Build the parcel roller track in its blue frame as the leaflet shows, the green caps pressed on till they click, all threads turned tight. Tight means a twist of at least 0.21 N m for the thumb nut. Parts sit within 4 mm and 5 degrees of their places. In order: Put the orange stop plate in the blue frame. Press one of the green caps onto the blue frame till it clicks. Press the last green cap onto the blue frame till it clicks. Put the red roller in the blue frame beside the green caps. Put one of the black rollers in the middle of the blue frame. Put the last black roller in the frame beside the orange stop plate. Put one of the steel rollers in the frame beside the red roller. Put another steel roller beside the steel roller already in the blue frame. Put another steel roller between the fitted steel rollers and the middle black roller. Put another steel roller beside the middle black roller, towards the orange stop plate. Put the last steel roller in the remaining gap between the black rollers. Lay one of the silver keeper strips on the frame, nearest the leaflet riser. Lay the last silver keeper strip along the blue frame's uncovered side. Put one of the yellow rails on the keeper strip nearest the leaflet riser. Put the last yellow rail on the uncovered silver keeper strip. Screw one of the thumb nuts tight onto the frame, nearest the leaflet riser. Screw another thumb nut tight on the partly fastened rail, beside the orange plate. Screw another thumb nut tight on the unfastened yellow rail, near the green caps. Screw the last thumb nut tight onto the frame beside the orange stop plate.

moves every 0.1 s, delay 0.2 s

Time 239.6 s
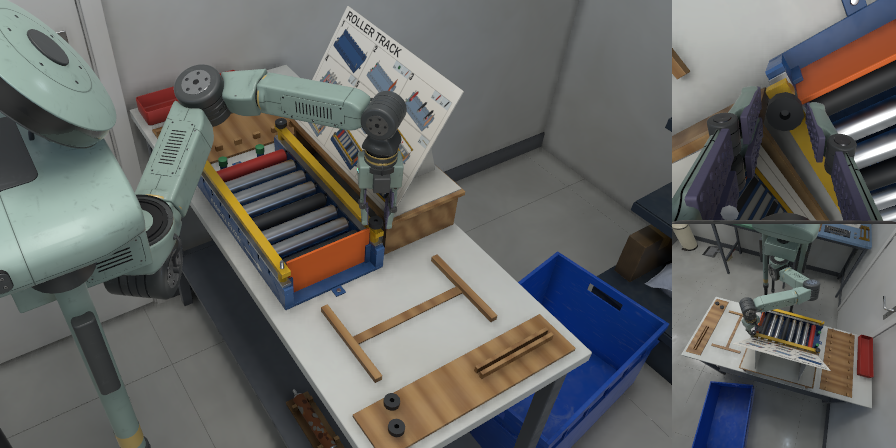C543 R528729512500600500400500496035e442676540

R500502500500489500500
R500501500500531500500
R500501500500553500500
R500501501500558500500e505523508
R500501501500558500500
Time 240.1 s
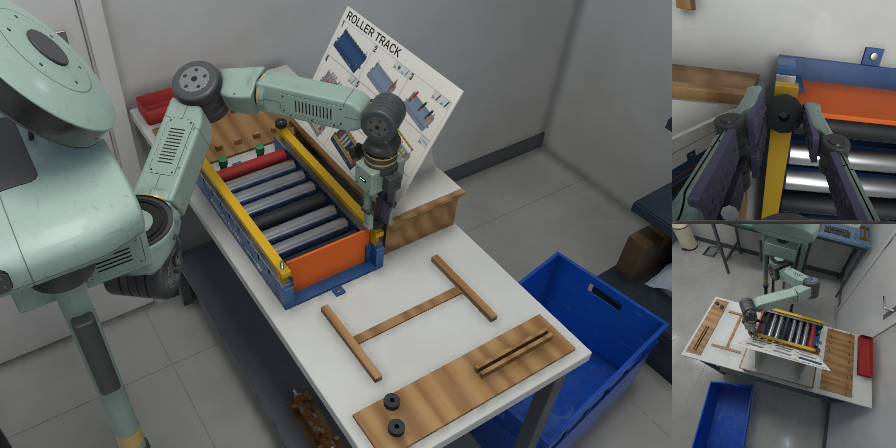C543 R528730512500600500415500447028e442674539

R500501501500559500500
R501501501500557500500
R501501501500557500500
R501501501500557500500e503507501
R501501501500558500500e501501500
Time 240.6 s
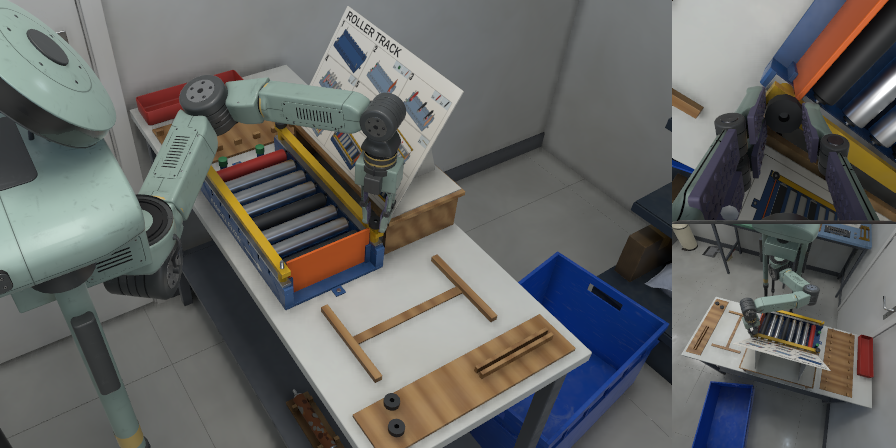C543 R528730512500600500411500546027e444684542

R501501500500559500500
R501501500500559500500e501500500
R501501500500558500500e500497499
R501501500500558500500
R501501500500558500500e500497499
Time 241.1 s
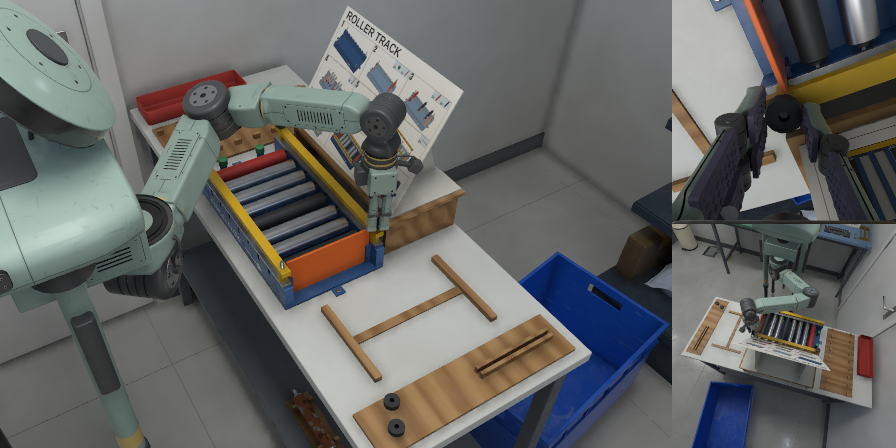C543 R528730512500600500494500600027e444686543

R501501500500559500500
R501501500500557500500
R501501500500559500500e500499500
R501501500500558500500
R501501500500558500500e499499500
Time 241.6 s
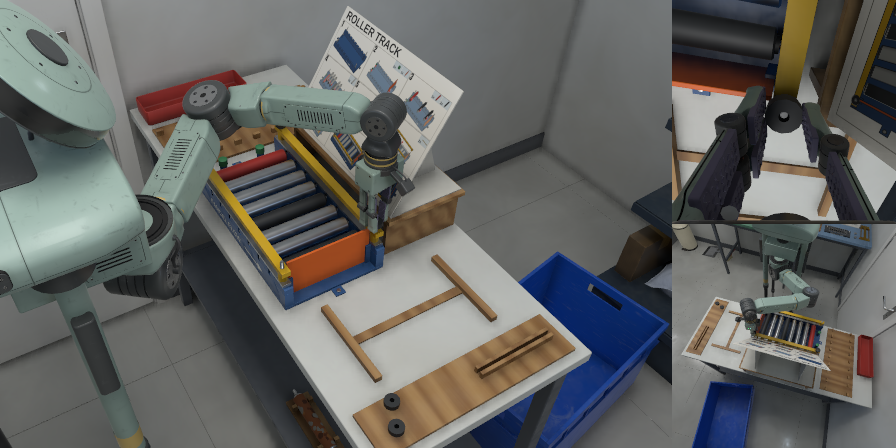C543 R528730512500600500576500564027e445687543

R501501500500557500500e498496499
R500501499500557500500
R500501499500559500500e500503501
R500501500500558500500e498497500
R500501500500559500500
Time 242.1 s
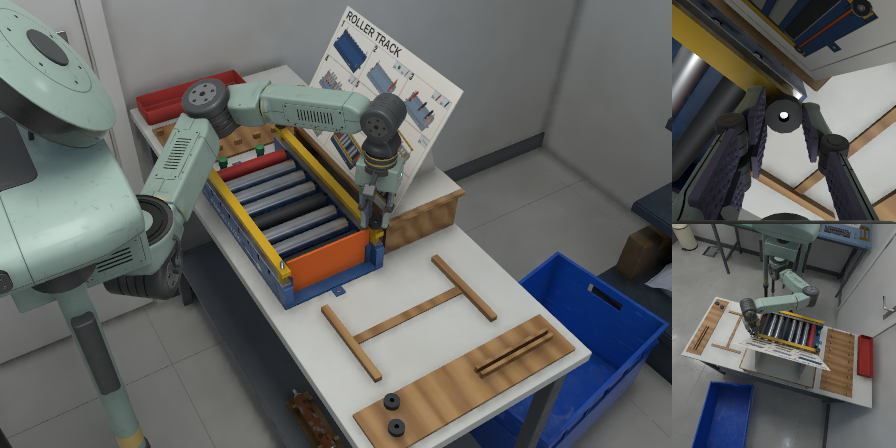C543 R528730512500600500591500457027e444686543

R500501500500558500500
R500500500500558501500
R500500500500553500500
R500500500500535500500
R500500500500515500500
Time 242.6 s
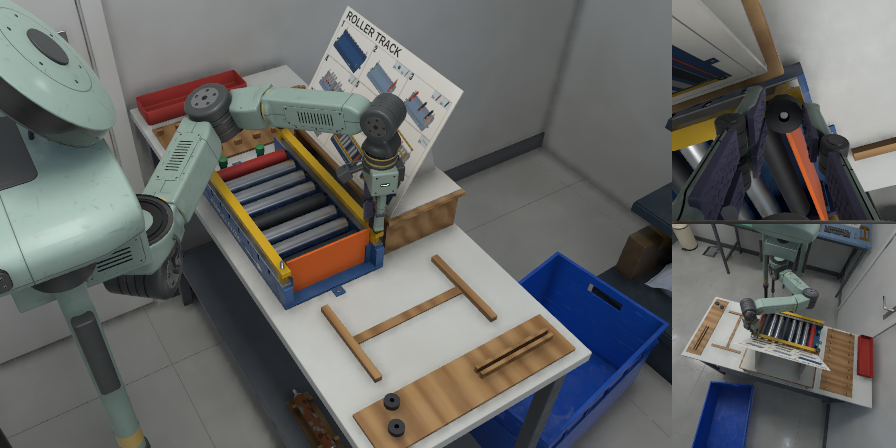C543 R528730512500600500520500402027e445689543

hold
hold
R500500500500477500510
R500500500500454500507
R500499500500443500500
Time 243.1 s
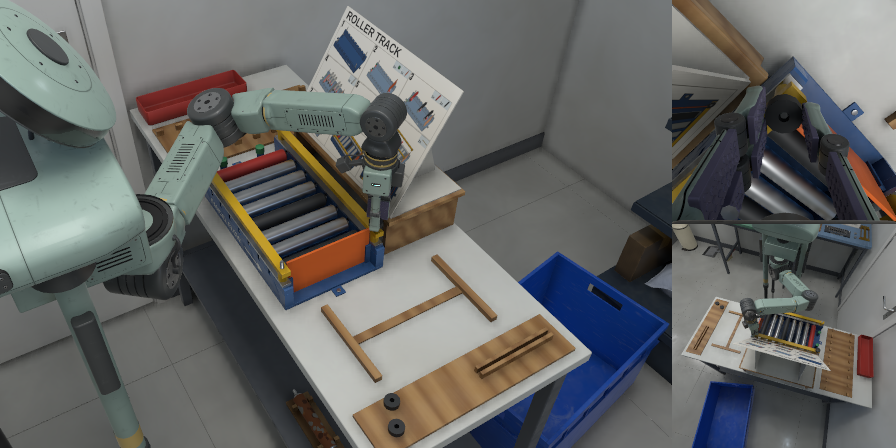C543 R528730512500600500478500402027e446692544

R500499500500442500500e494483497
R500498500500442500500
R500498500500442500500
R500498500500443500500
R500499500500443500500
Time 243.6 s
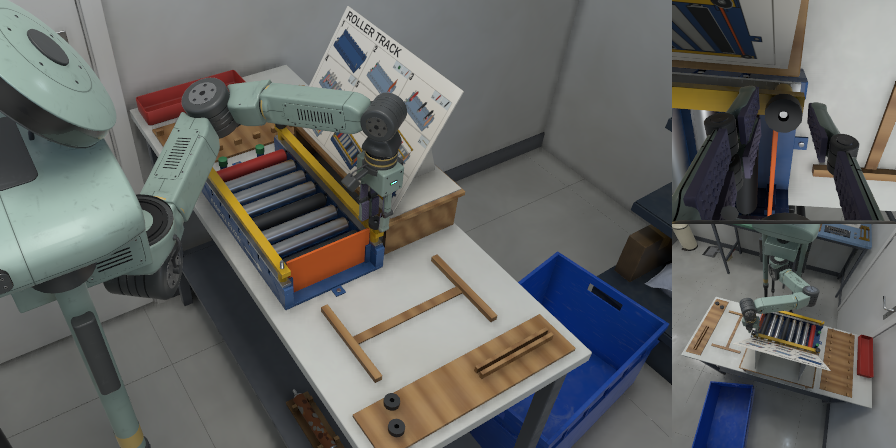C543 R528730512500600500566500425037e444684542

R500499500500442500500
R500500500500442499500e497493498
R500500501500442499500
R500500500500442500500e499501501
R500499500500442500500e500502501
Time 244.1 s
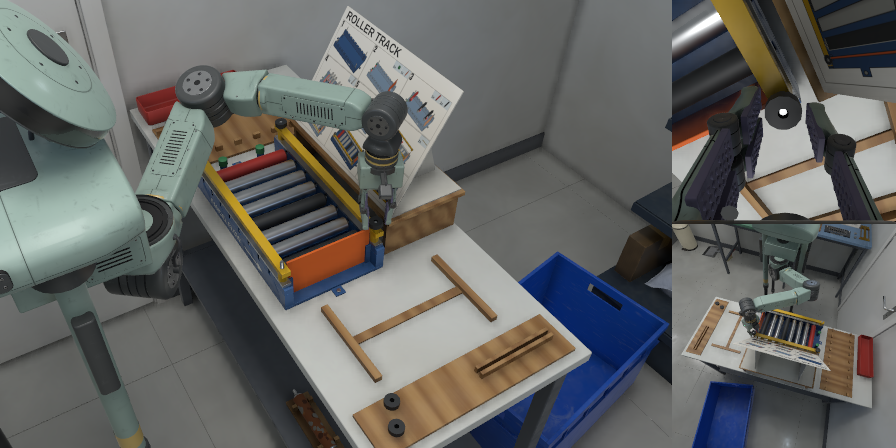C543 R528729512500600500598500517034e443677540

R500501500500441500500e500500500
R500500501500441500500e499500500
R500499500500443500500e499497499
R500500500500442500500e500503501
R500500500500442500500e499500500
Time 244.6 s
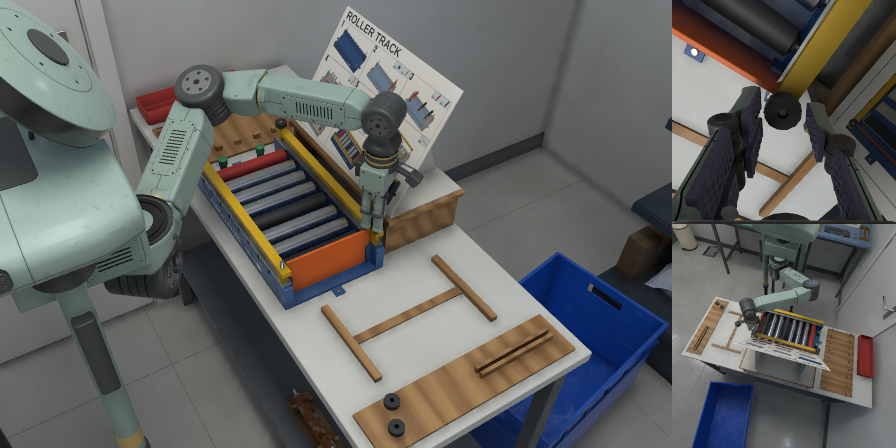C543 R528729512500600500535500594034e442676540

R500501500500443500500e500502501
R500500500500442500500e500499500
R500500499500441500500e499498500
R500500500500442500500e500501500
R499500500500442500500
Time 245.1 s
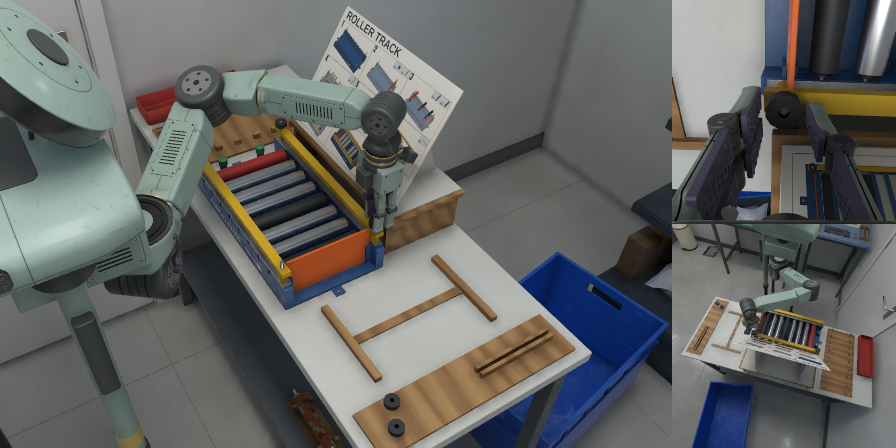C543 R528729512500600500437500578034e442677540

R500501500500442500500e501501500
R500500500500443500500e501502501
R500502500500442500500e502505502
R500502500500442500500e500501500
R500502500500449500488
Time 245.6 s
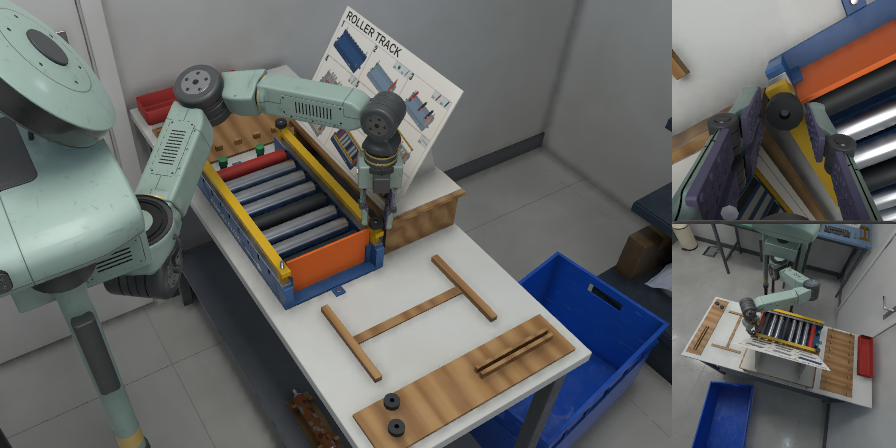C543 R528729512500600500401500486034e442676540

R500502500500488500500
R500501500500530500500
R500501500500554500500e505518506
R500501500500559500500
R500501500500559500500
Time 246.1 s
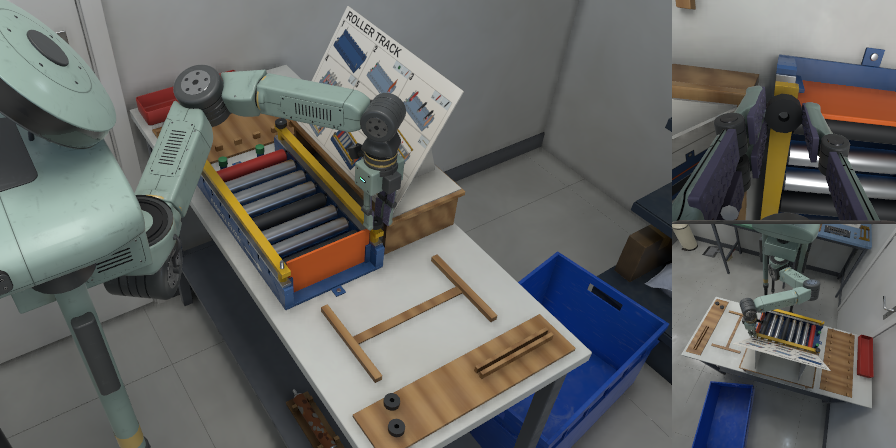C543 R528730512500600500415500447027e442677540

R500501500500558500500
R501501500500559500500
R501501500500559500500e502505501
R501501500500559500500
R501501500500557500500
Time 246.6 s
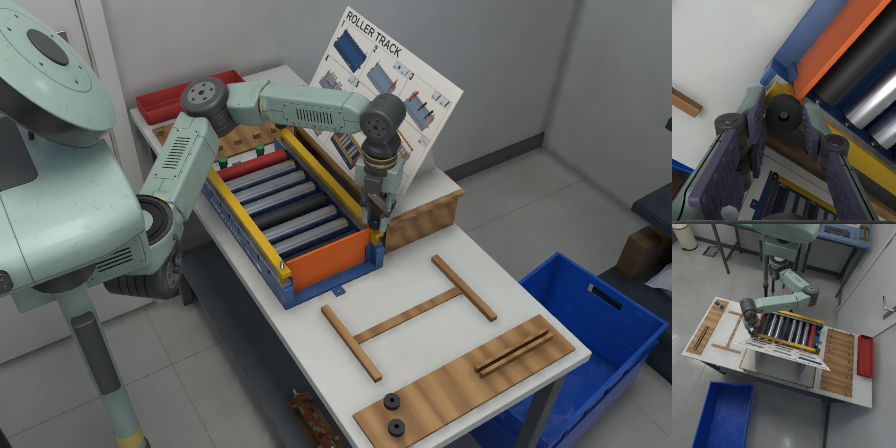C543 R528730512500600500411500545027e444685542

R501501500500557500500e499499500
R501501500500557500500
R501501500500559500500e500499500
R501501500500558500500e499495499
R501501500500558500500
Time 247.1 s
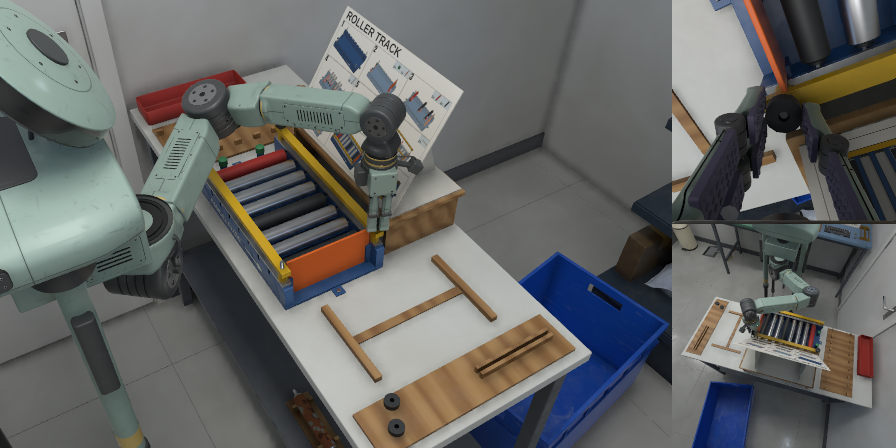C543 R528730512500600500484500599027e444687543

R501501500500558500500e502503500
R501501500500558500500e500498499
R501501500500558500500
R501501500500558500500e501504501
R501501500500559500500e499498500
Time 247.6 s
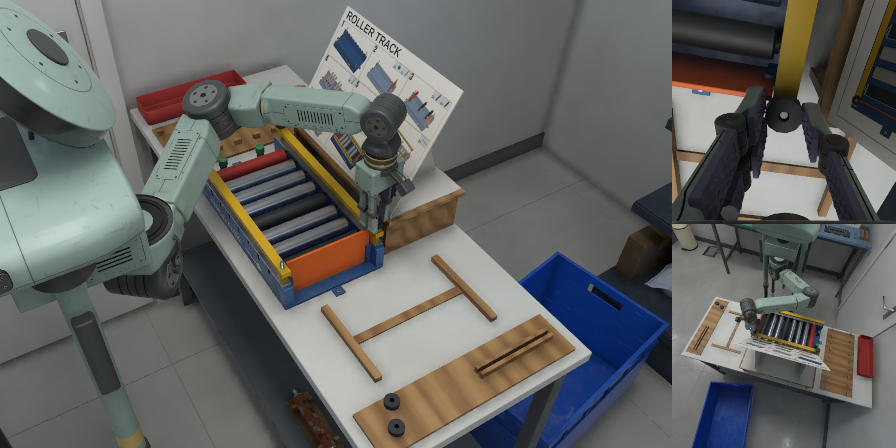C543 R528730512500600500583500556027e444686543

R500501500500559500500
R500501500500557500500e498498500
R500501500500559500500e500497499
R500501500500558500500
R500501500500558500500e500501500
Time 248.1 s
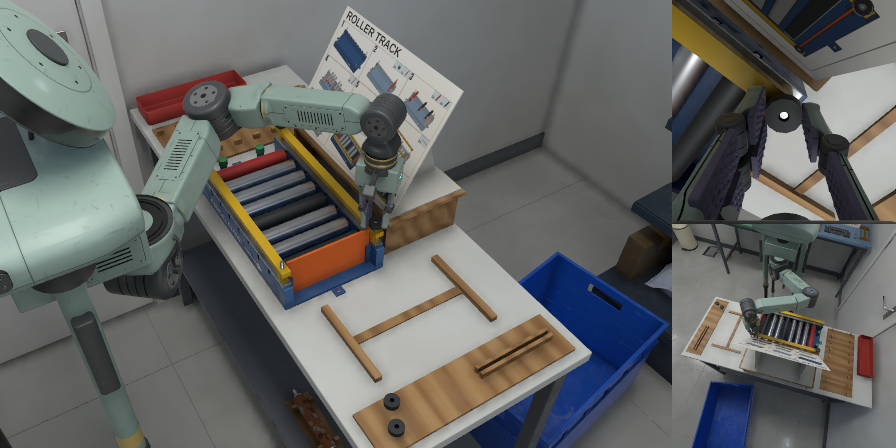C543 R528730512500600500590500457027e444687543

R500501500500559500500e500497499
R500501500500558500500
R500501500500554500500
R500500500500536500500
hold
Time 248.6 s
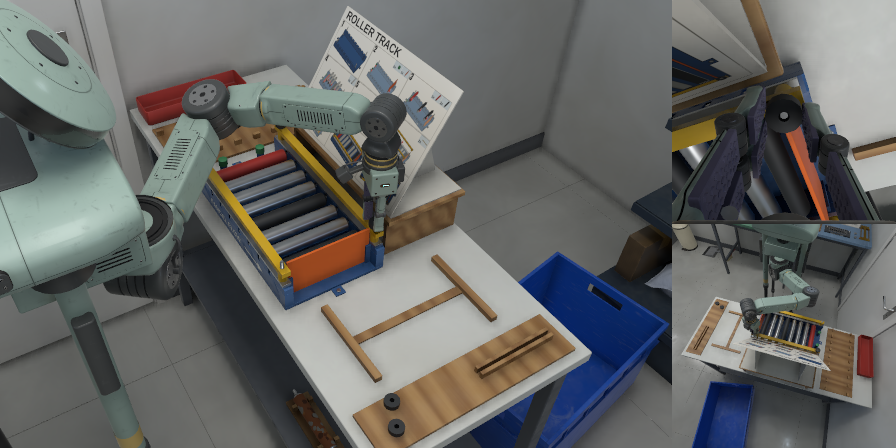C543 R528730512500600500520500402027e444687543

hold
hold
R500500500500477500510
R500500500500454500507
R500499500500443500500
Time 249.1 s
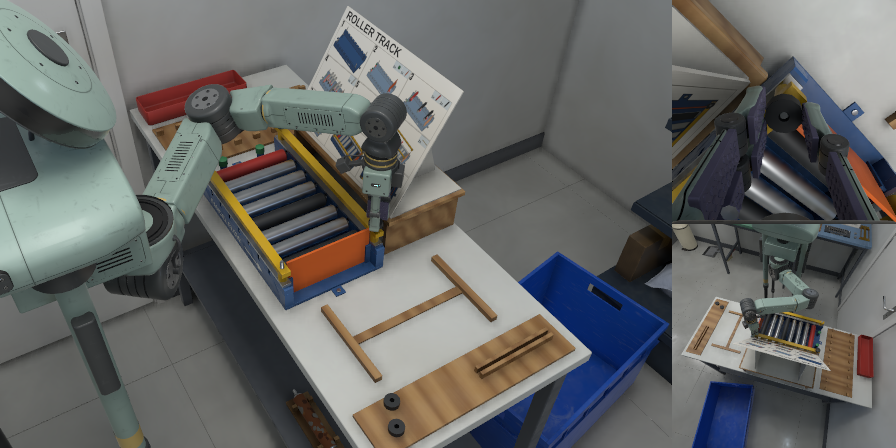C543 R528730512500600500478500402027e445689543

R500498500500442500500
R500498500500443500500e495480495
R500498500500441500500
R500498500500442500500
R500499500500442500500e498492498
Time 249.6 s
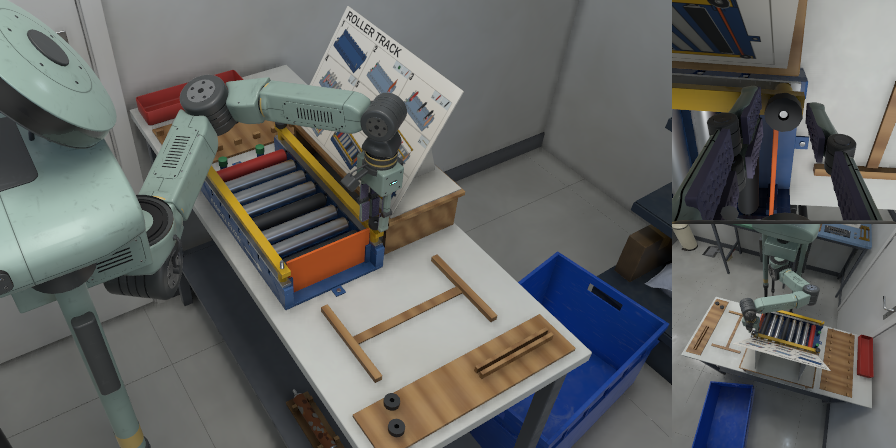C543 R528730512500600500565500424034e443682541

R500500500500442499500e499498500
R500500500500442499500e498498500
R500500501500442500500e500501500
R500500500500442500500
R500500500500442500500e501503501
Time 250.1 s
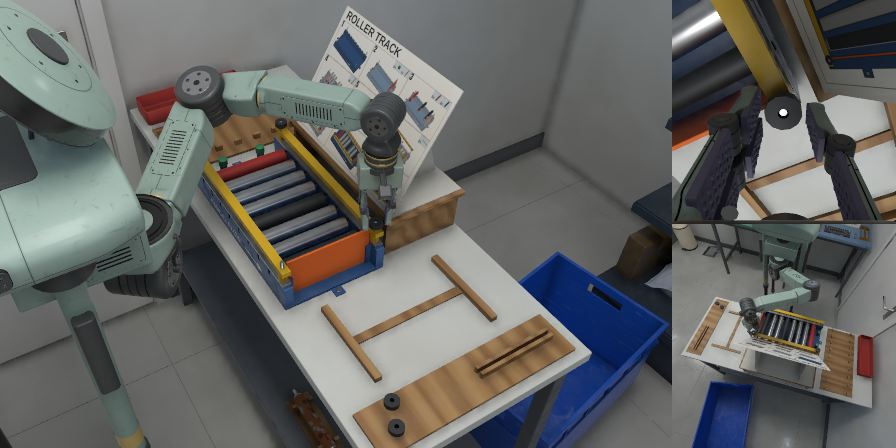C543 R528730512500600500598500518034e442677540

R500499500500442500500
R500500500500442500500e500503501
R500500500500442500500e500501500
R500501500500443500500e499500500
R500500500500441500500e500502501
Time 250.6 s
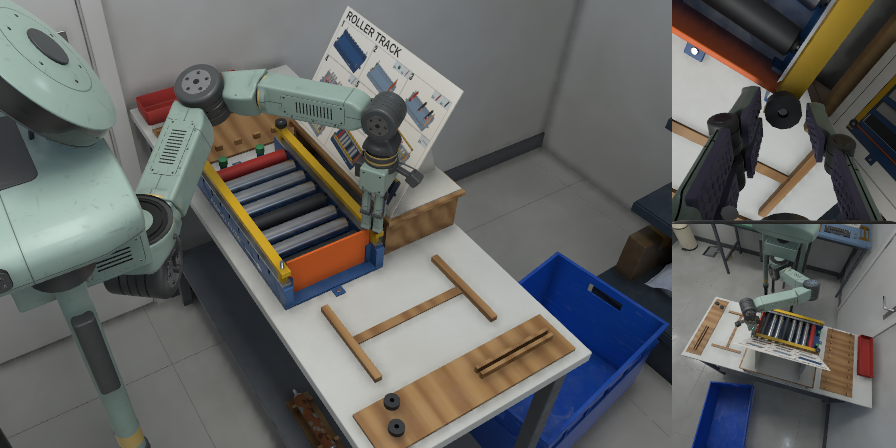C543 R528729512500600500544500590034e442676540

R500500500500442500500
R500500500500443500500e500502501
R500500500500442500500e500500500
R500500500500441500500e500502501
R500500500500443500500e500500500
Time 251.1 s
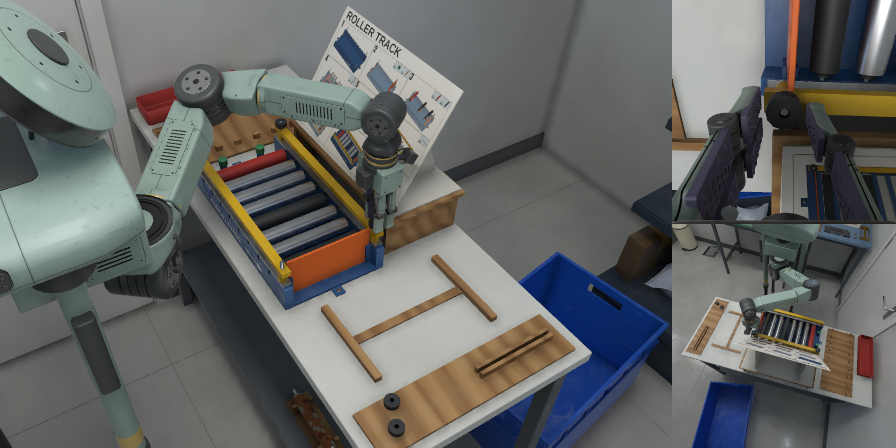C543 R528729512500600500438500578034e442676540

R500500500500443500500e499498499
R500501500500442500500e500501500
R500502500500441500500
R500503500500442500500e498491497
R500502500500449500488
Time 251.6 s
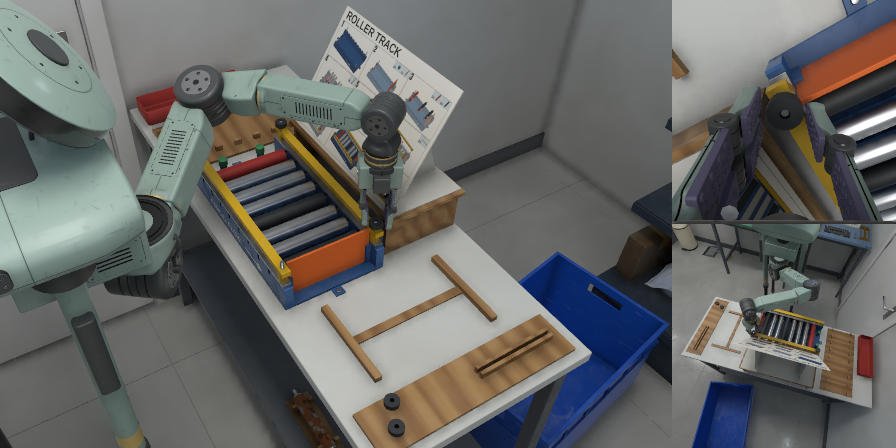C543 R528730512500600500401500486034e442677540

R500501500500488500500
R500500500500529500500
R500501500500553500500
R500501500500559500500
R500501500500558500500
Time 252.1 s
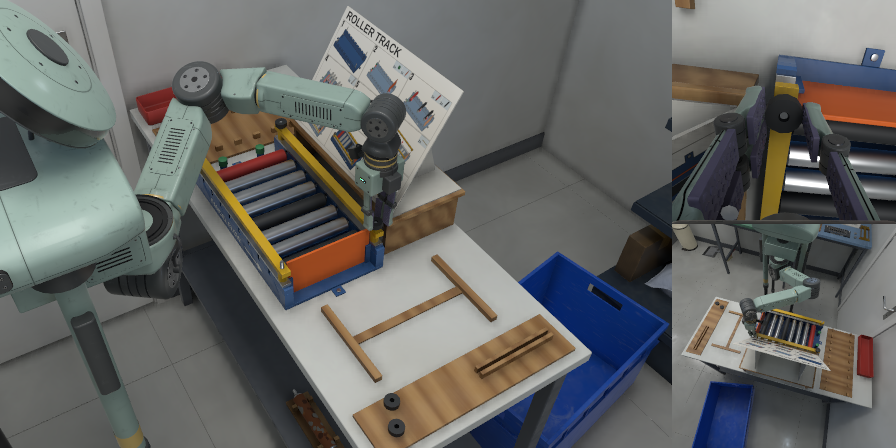C543 R528730512500600500416500446028e442675539

R500501501500558500500
R500501501500558500500e505520505
R501501501500558500500
R501501500500559500500
R501501500500558500500e501500500
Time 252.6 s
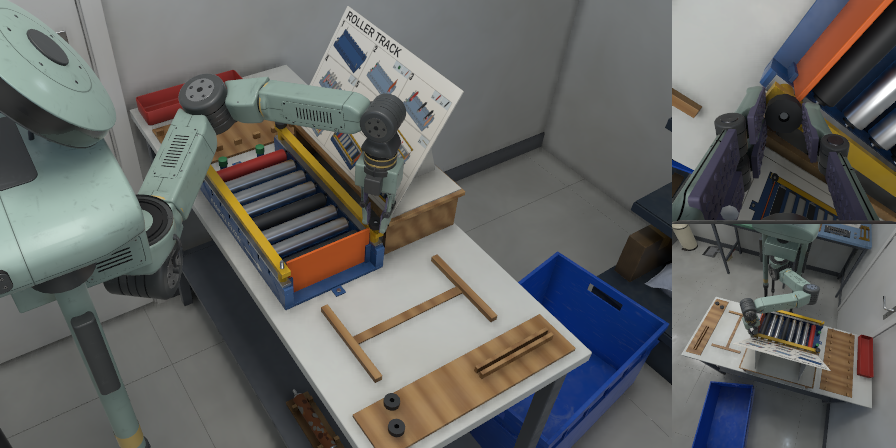C543 R528730512500600500411500545027e443684542

R501501500500558500500
R501501500500557500500e500496499
R501501500500558500500e500497499
R501501500500558500500
R501501500500557500500e500501500
